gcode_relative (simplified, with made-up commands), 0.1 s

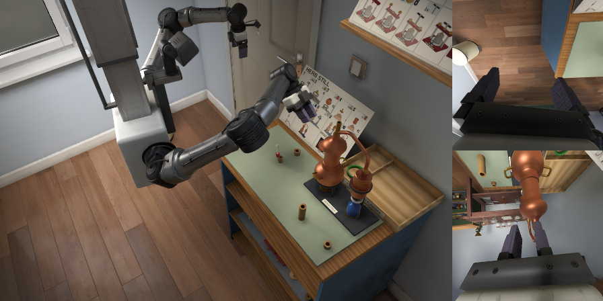R 592 -236 1208, 32 -63 -71, 89 45 0, 25. L 516 325 1190, 0 0 -100, 0 -100 0, 94. Base. Camera 78 -1116 2115, 15 67 -73, 95 -30 -8

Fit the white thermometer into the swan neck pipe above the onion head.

T1 G91 G1 X-6.6 Y13.2 Z-18.4 A0.0 B-0.1 C0.7 S25.3
